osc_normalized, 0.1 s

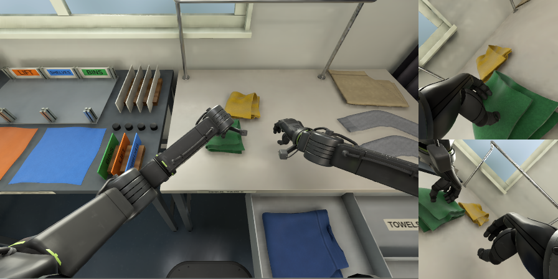R 527 -236 883, 31 5 -95, 94 14 31, 24, tips 13 21 104, 17 57 105, 3 58 105, -10 58 102, -23 60 92. L 599 -60 823, 6 -1 -100, -98 20 -6, 34, tips 13 -16 104, 18 -63 106, 3 -63 106, -10 -63 102, -23 -65 92. Base. Head 0 53. Camera 128 -2 1393, 60 0 -80, 0 -100 0

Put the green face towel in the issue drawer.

[0.000, 0.000, 0.000, 0.000, 0.000, 0.000, 0.40, 0.000, 0.000, 0.000, 0.000, 0.000, 0.000, 0.000, 0.000, 0.000, 0.000, 0.000, 0.000, 0.000, 0.000, 0.000, 0.000, 0.000, -0.013, 0.002, 0.006, 0.001, 0.15, 0.000, 0.000, 0.000, 0.000, 0.000, 0.000, 0.000, 0.000, 0.000, 0.000, 0.000, 0.000, 0.000, 0.000, 0.000, 0.000, 0.000, 0.000, 0.000, 0.000]
